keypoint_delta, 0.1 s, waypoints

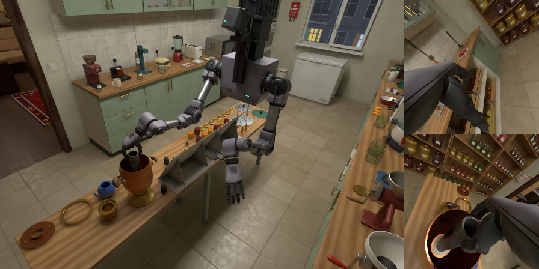R -354 775 938, 1 100 0, -94 1 -35, 48, tips 14 14 124, 23 77 125, 5 76 125, -11 40 59, -27 39 53. L 167 797 704, 17 97 -19, 12 17 98, 96, tips 15 12 123, 26 -105 124, 5 -106 125, -16 -106 122, -40 -102 103. Base. Camera 1117, 2 55 83, 100 -4 0

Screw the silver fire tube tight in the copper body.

R502500498485501461511500541t503515498i499491499m500494498r500501497l500501498 L501500499499499501498500501 B501500500
